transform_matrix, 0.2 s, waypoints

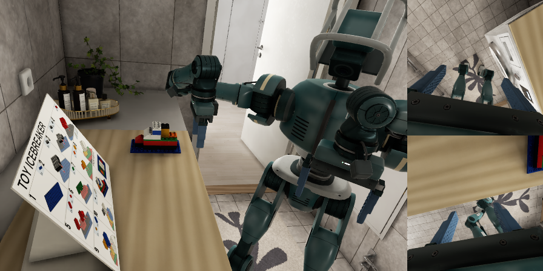R 342 -304 192, -1 0 -100, -73 -68 1, 71. L 438 79 222, 0 0 -100, 0 -100 0, 110. Base. Camera 957 57 562, -78 -43 -45, -53 84 12
right matrix: 0.680 -0.733 -0.010 0.342 -0.733 -0.680 -0.001 -0.304 -0.006 0.008 -1.000 0.192; gripper: 0.071
left matrix: 1.000 0.000 0.001 0.438 0.000 -1.000 0.000 0.079 0.001 0.000 -1.000 0.222; gripper: 0.110
base: 0.000 0.000 0.000

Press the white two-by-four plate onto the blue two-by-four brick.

done
